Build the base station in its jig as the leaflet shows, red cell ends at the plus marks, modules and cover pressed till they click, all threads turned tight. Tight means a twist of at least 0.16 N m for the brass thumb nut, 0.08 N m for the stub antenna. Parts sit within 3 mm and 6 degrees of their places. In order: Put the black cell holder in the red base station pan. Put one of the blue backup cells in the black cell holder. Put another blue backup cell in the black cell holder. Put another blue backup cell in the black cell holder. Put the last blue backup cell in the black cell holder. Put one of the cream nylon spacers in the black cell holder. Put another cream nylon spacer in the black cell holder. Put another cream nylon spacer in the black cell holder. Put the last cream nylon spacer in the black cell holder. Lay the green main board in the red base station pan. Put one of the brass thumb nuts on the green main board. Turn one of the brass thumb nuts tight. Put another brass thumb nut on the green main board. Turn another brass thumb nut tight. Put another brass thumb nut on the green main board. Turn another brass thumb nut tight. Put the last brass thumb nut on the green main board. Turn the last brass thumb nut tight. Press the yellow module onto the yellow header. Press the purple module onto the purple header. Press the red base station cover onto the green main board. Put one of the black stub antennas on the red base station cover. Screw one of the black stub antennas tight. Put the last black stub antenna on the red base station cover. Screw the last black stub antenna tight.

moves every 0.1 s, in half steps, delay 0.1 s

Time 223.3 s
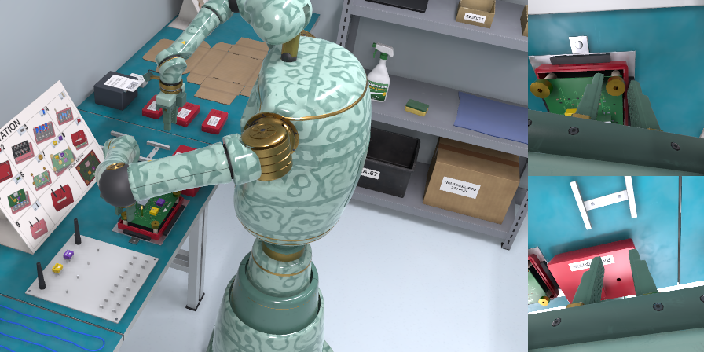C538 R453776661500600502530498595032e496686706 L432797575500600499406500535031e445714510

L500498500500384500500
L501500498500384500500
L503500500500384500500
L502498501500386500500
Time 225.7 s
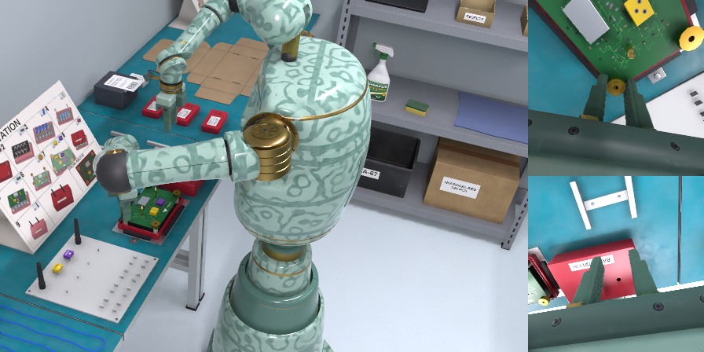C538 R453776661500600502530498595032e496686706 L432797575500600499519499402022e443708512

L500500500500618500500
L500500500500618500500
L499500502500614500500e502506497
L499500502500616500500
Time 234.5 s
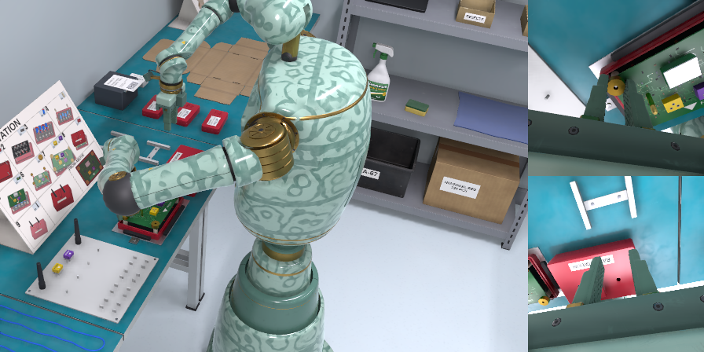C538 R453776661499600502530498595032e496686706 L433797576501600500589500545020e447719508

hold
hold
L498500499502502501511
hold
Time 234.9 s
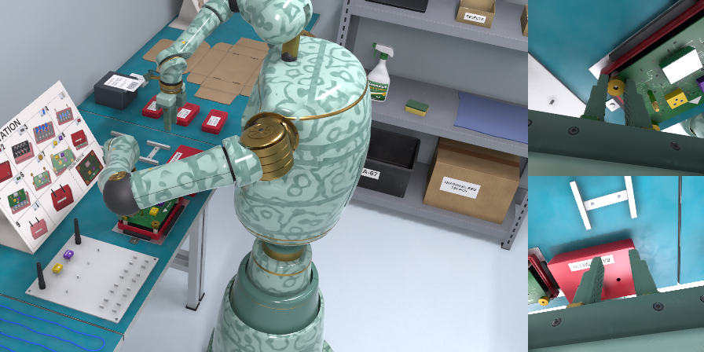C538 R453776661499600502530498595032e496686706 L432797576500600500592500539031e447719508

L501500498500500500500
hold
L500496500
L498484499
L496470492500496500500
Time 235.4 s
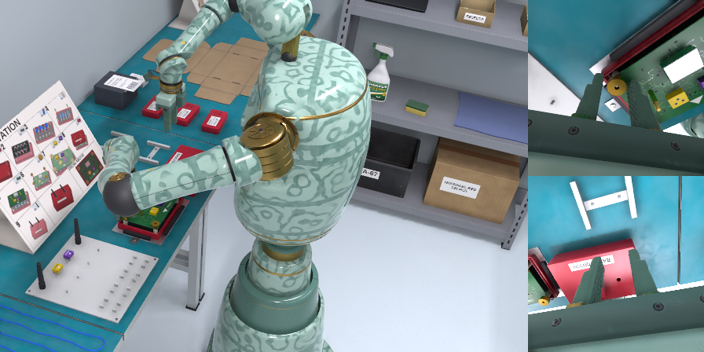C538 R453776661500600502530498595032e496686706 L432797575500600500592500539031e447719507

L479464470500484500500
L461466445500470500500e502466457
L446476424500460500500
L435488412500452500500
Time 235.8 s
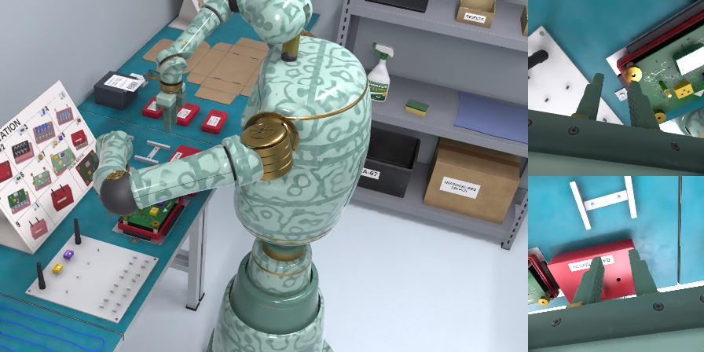C538 R453776661499600502530498595032e496686706 L426790567500600500585500553031e447712499

L433498408500450500500
L435502409500452500500
L439504414500454500500
L441508418500456500500
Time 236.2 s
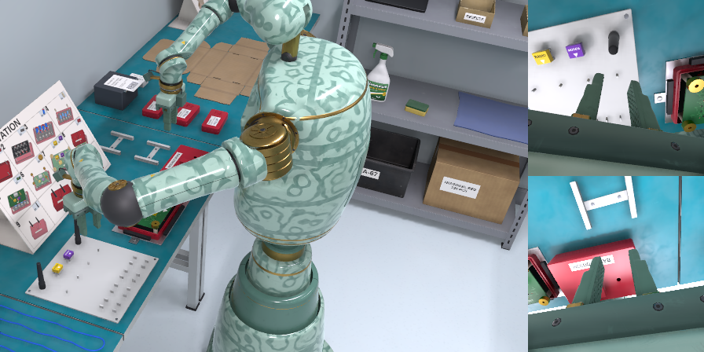C538 R453776661500600502530498595032e496686706 L413789549500600500563500578031e450711490

L446514424497460500500
L454516434497466500500
L469520458499476502500
L482522474500486503500
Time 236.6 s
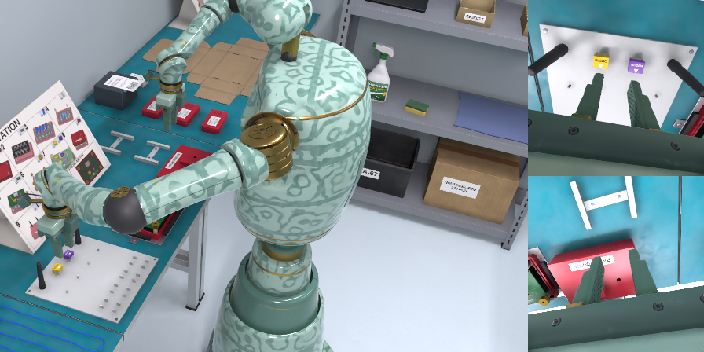C538 R453776661499600502530498595032e496686706 L400793531501600500534500594031e452713487

L493516490
L500508497
L502504501500500500500
hold
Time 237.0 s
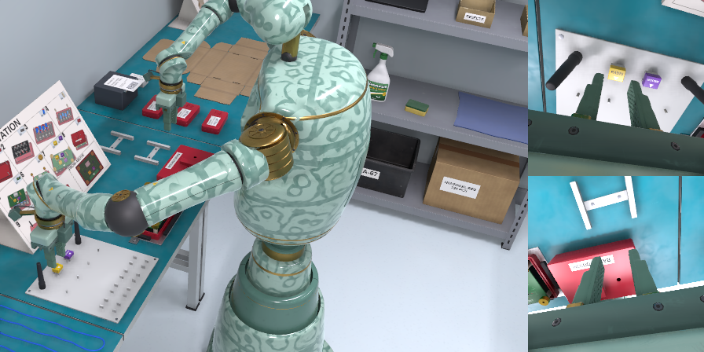C538 R453776661500600502530498595032e496686706 L398796529500600500530500595031e452714488

hold
L500514500
L499530502
L499534502
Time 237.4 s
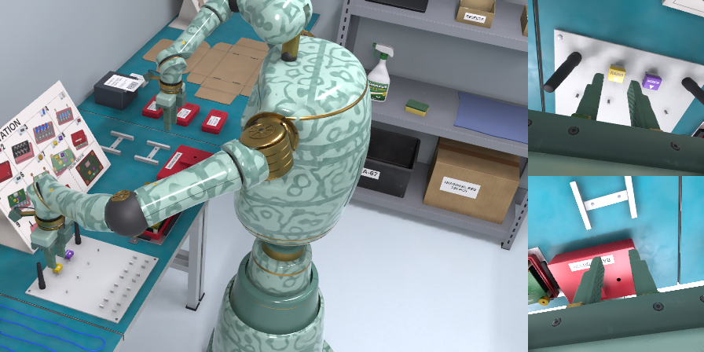C538 R453776661499600502530498595032e496686706 L398799529500600500530500595031e452716489

L499528502e496508512
L500514500
hold
hold
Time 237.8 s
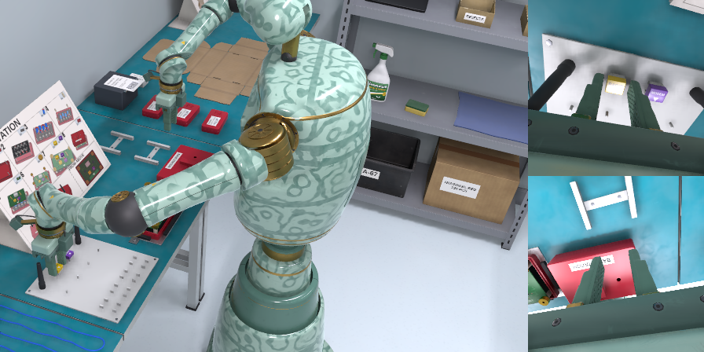C538 R453776661500600502530498595032e496686706 L398803529500600500530500595031e452718491

L501500498500500500480
hold
hold
L502498501
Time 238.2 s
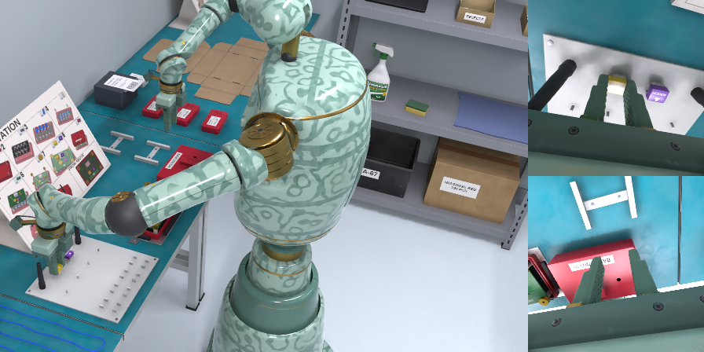C538 R453776661500600502530498595032e496686706 L398804529500600500530500595021e452718491

hold
hold
hold
L502484501
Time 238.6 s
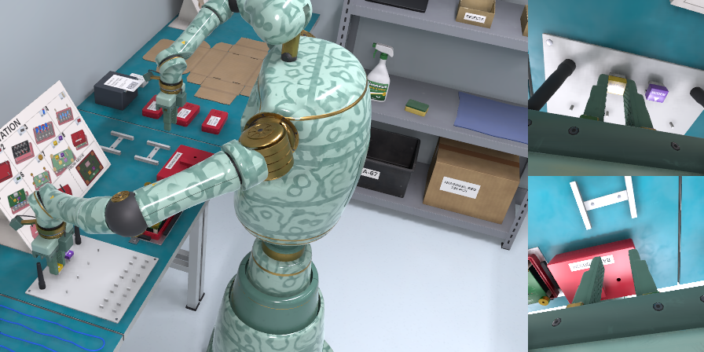C538 R453776661500600502530498595032e496686706 L398803529500600500530500595021e452718491

L505464504
L519444518
L536434536
L556438555
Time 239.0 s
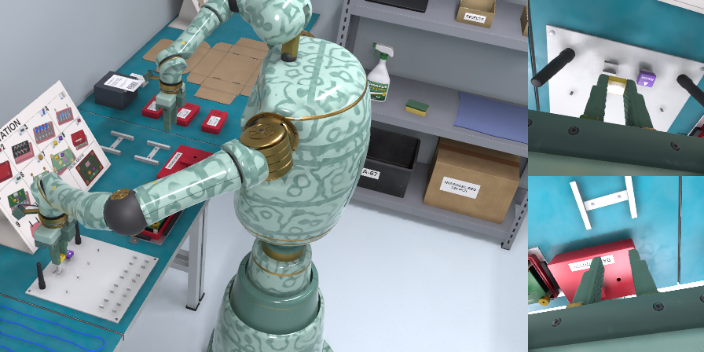C538 R453776661500600502530498595032e496686706 L402793533499600500530500595021e452712487

L571448569
L578460576
L584470582498502499500
L584478582e480482535
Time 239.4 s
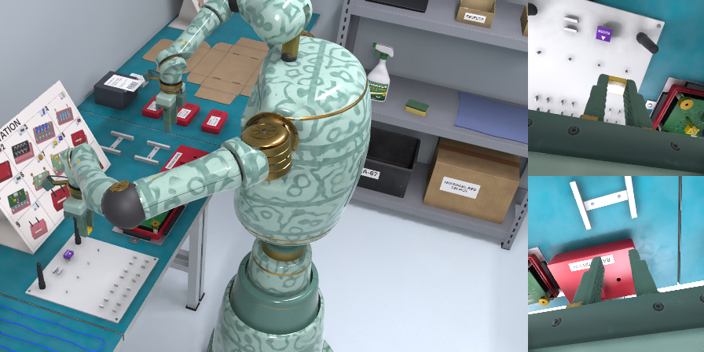C538 R453776661500600502530498595032e496686706 L418783550499600499531501595021e451707488

L584480582
L584484582
L580488580
L577496575
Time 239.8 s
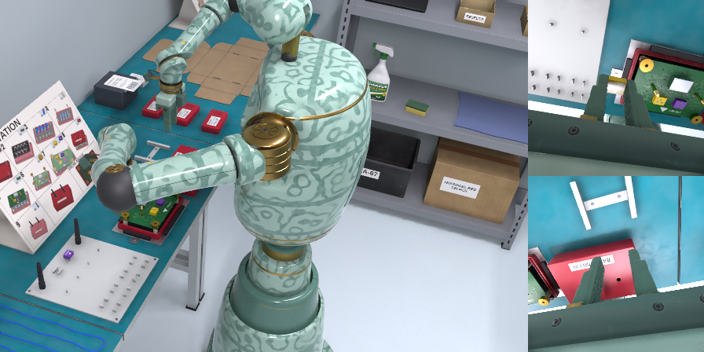C538 R453776661500600502530498595032e496686706 L436780568499600499531501595021e446705499

L571506569
L563522560
L548536549
L528538530
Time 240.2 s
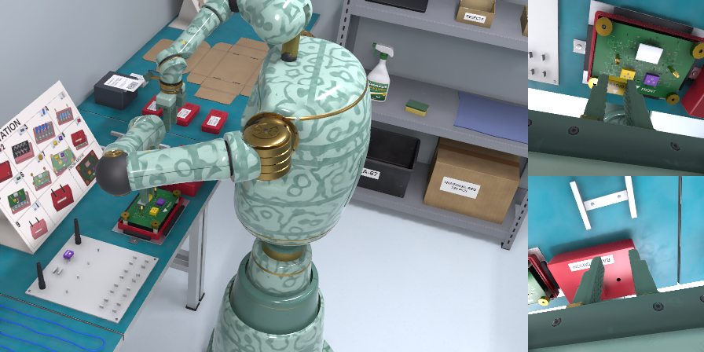C538 R453776661500600502530498595032e496686706 L450784581500600499531501595021e443708512

L513536512
L506522502
L503510500
hold
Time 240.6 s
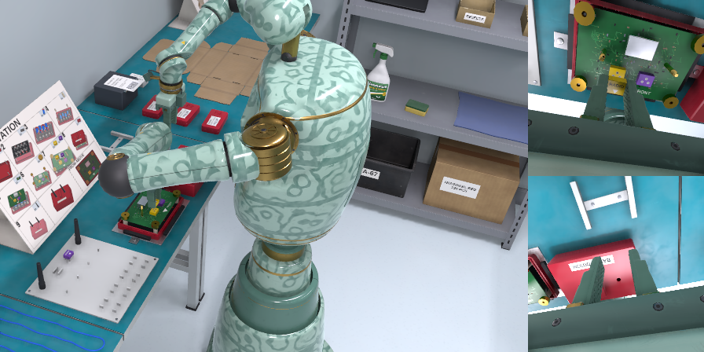C538 R453776661500600502530498595032e496686706 L452790583500600499531501595021e444712514

hold
hold
L500506500
L499512502501498498500
L499510502
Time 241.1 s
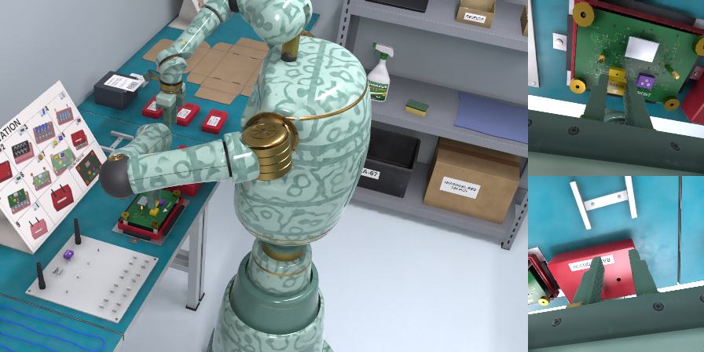C538 R453776661500600502530498595032e496686706 L451791583500600499530501595021e444713514

L500508500
L501512498
L500514500
L500508500
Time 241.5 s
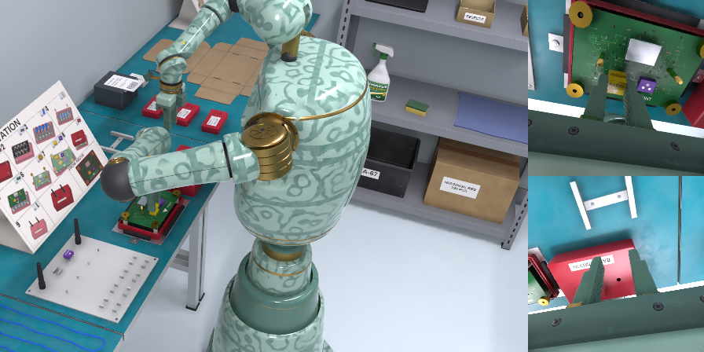C538 R453776661499600502530498595032e496686706 L451794583501600500530500595021e444715514

hold
hold
L500510500
L500516500
hold
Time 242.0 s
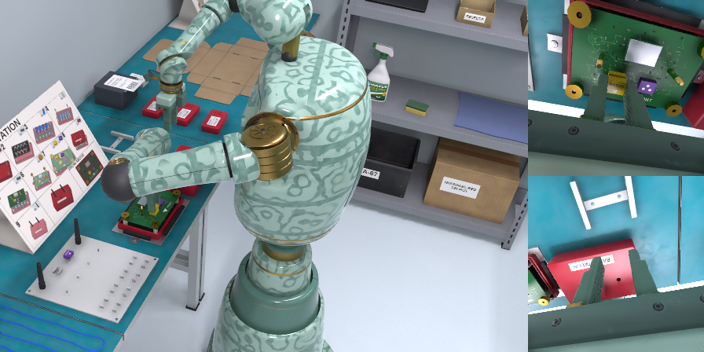C538 R453776661499600502530498595032e496686706 L451794583500600500530500595021e445716515

hold
L500500500
L500494500
hold
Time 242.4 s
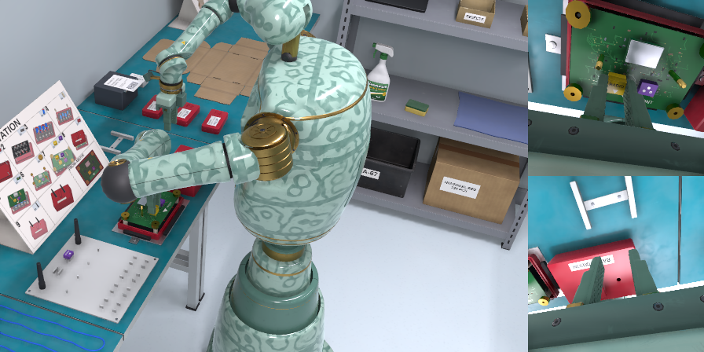C538 R453776661500600502530498595032e496686706 L451795583500600500530500595021e445716515

L500494500
L500494500
hold
hold
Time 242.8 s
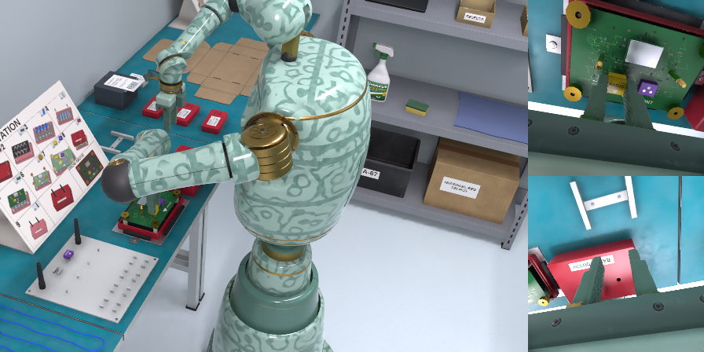C538 R453776661500600502530498595032e496686706 L451795583501600500530500595021e445716515

L501496498500500500510
L501496498500500500506
hold
hold
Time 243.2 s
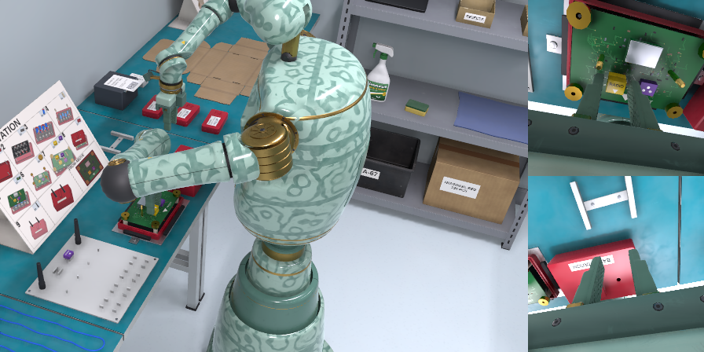C538 R453776661500600502530498595032e496686706 L451794583501600500530500595027e444715514

L500498500
L500480500
L495462494
L472450475
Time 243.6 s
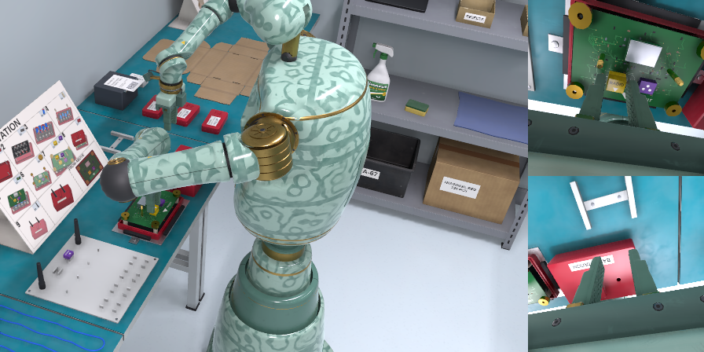C538 R453776661500600502530498595032e496686706 L451791583501600500530500595027e444712513

L445448453
L422466434
L408490422
L406510418499502502500
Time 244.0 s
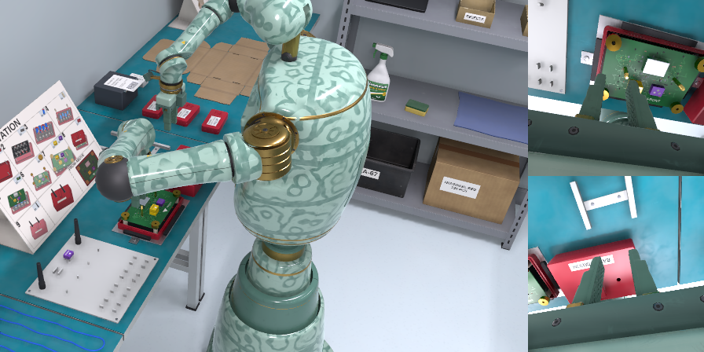C538 R453776661499600502530498595032e496686706 L437783571501600500530500595027e446707500

L404518418499502502505
L410522423
L414524428
L419528432
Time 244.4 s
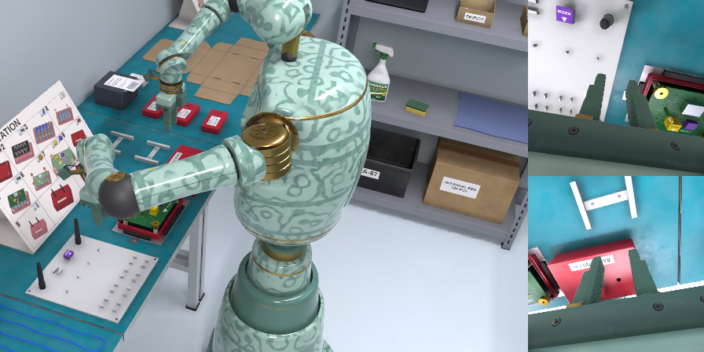C538 R453776661499600502530498595032e496686706 L416787553501600500531500595027e449710492

L430530443
L453532459
L472530477
L487520491
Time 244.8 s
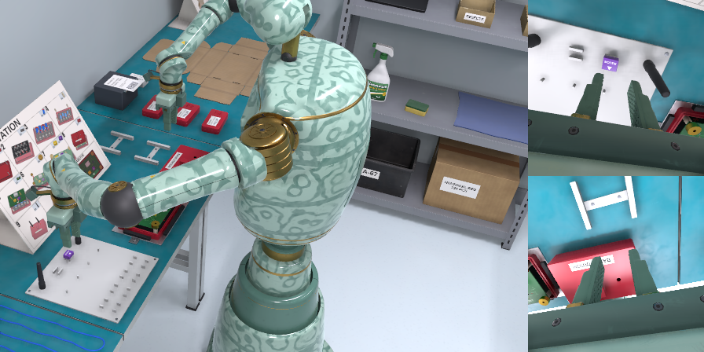C538 R453776661499600502530498595032e496686706 L403794542501600500531500595032e450714493

L497510498
hold
hold
hold
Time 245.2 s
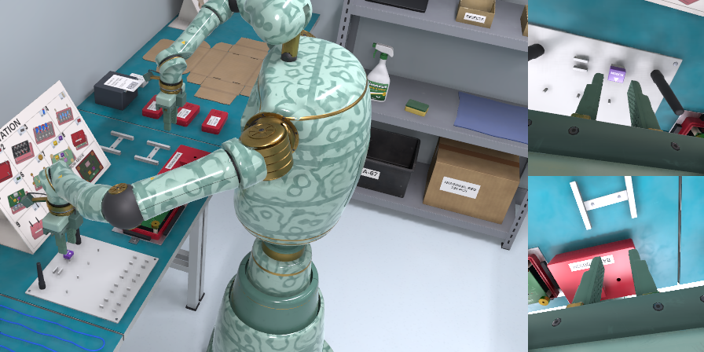C538 R453776661500600502530498595032e496686706 L402796541500600499531500595032e450715493

L502516501
L502532501
L502534501
L502526501e497506510
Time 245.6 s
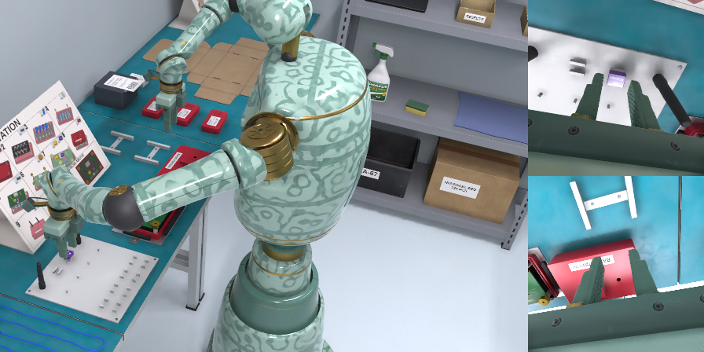C538 R453776661500600502530498595032e496686706 L402801542500600499531501595032e450718495

L502516501e498502506
hold
hold
L500498500500498500479
hold
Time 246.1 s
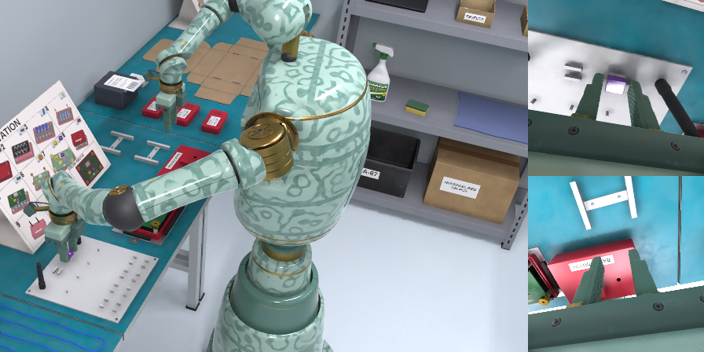C538 R453776661500600502530498595032e496686706 L402804542500600499531501595032e450718496

hold
hold
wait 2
L501480498
L503458502
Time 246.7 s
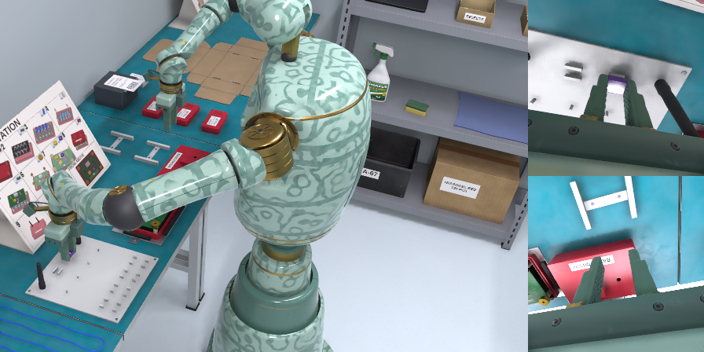C538 R453776661500600502530498595032e496686706 L402803542500600499530501595021e450717495

L515432513
L530416527
L554430551
L577452575
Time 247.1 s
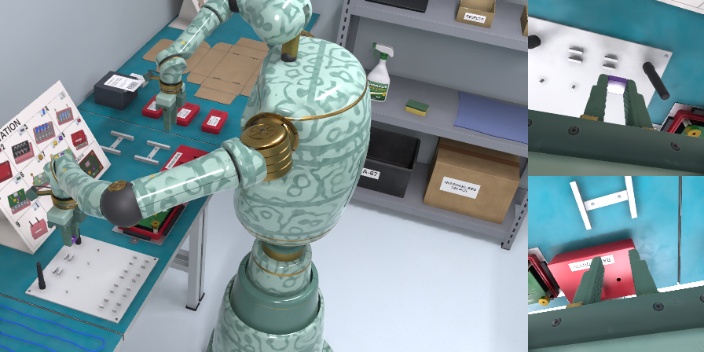C538 R453776661500600502530498595032e496686706 L406788546499600500530501595021e449709492

L588476586e485480528
L592490588
L595496591
L593498589
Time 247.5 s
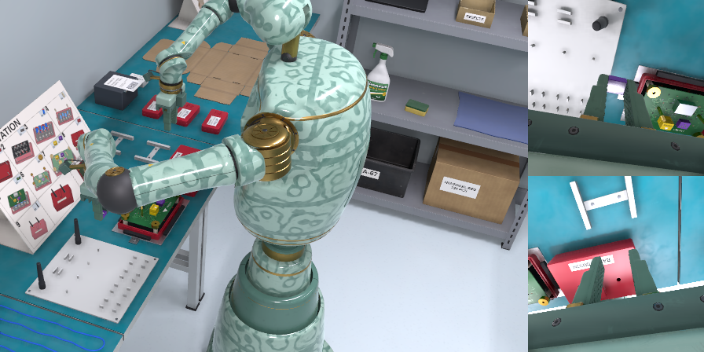C538 R453776661500600502530498595032e496686706 L423783562500600499530501595021e446707497

L592498588
L592498588
L585508581
L570518567
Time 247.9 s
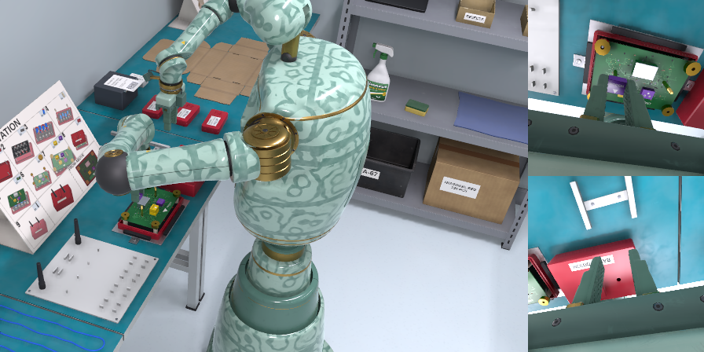C538 R453776661500600502530498595032e496686706 L446783585500600499530501595021e442708517

L547528544
L525532523
L509522509
L503510500
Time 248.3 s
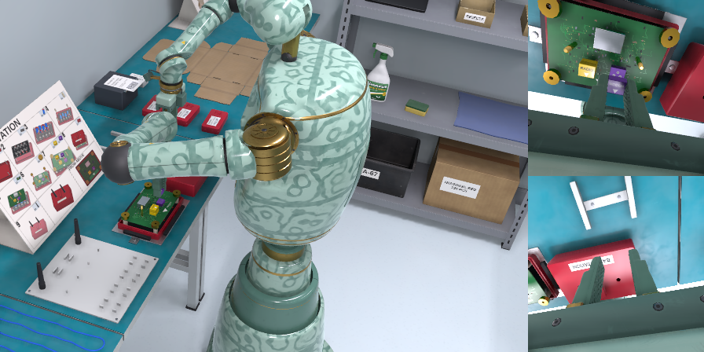C538 R453776661500600502530498595032e496686706 L454789593500600499530501595021e443712525

hold
hold
hold
L500504500
L500510500
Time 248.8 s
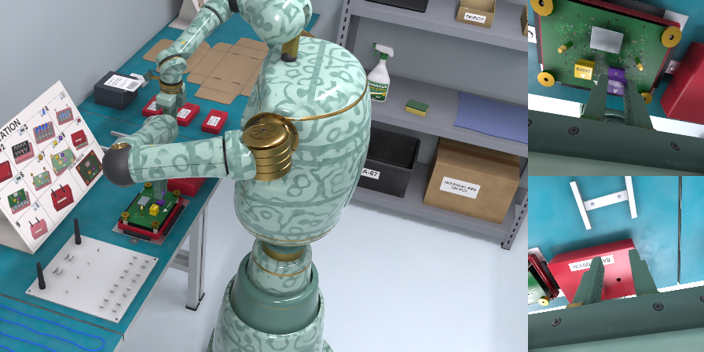C538 R453776661500600502530498595032e496686706 L454790593500600499530501595021e443713525

L500512500
L500510500
L501512498
L501514498
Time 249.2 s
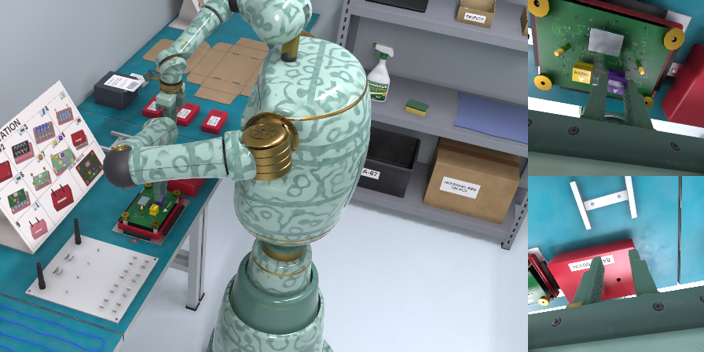C538 R453776661500600502530498595032e496686706 L454793593500600499530501595021e444715525

hold
L500504500
hold
hold
L500510500
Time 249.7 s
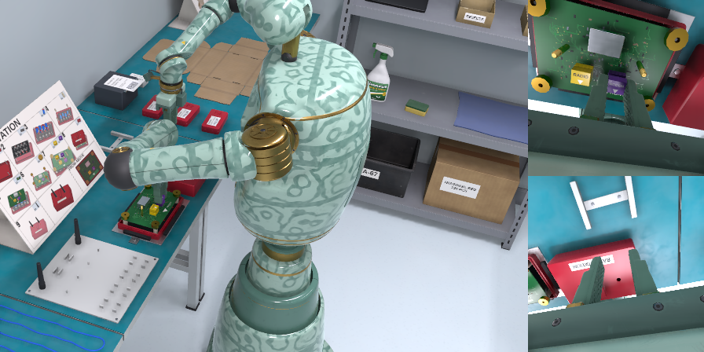C538 R453776661499600502530498595032e496686706 L454794593500600499530501595021e444715525

L500516500
hold
hold
L500502500
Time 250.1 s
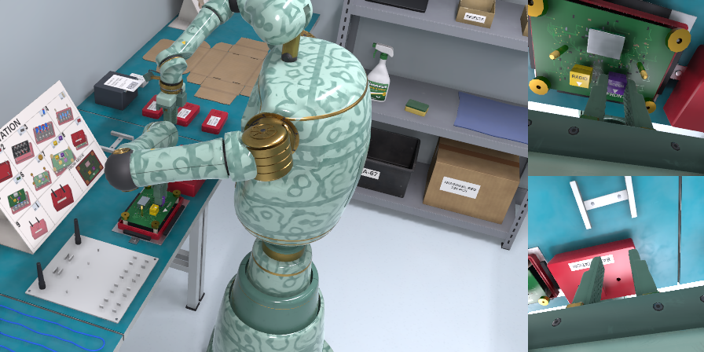C538 R453776661500600502530498595032e496686706 L454795593500600499530501595021e444716525

L500494500
hold
hold
hold
L500494500500500500510
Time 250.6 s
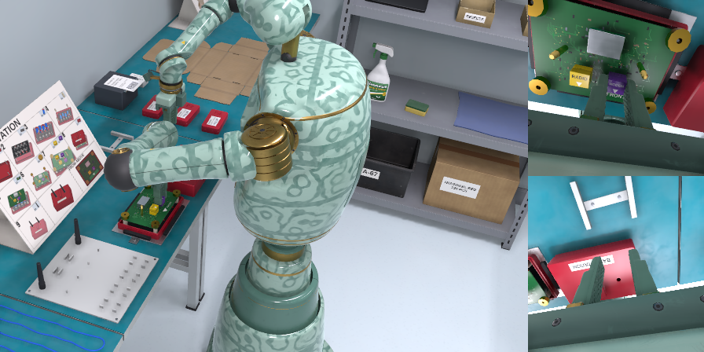C538 R453776661500600502530498595032e496686706 L454795593500600499530501595021e444716525

L500494500500500500506
hold
hold
R507502493 L501492498
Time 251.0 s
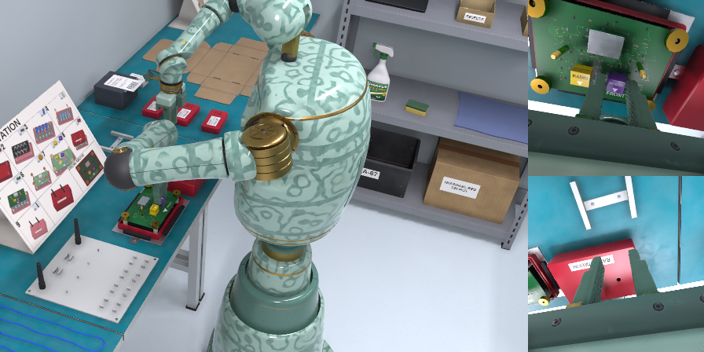C538 R453776661499600502530498595032e496686706 L454794593500600499530501595027e444716525

R517504480 L500476497500496500500
R534510463 L482460487500480500500
R551516443 L455452467500454500500
R560524430 L431456448500428500500
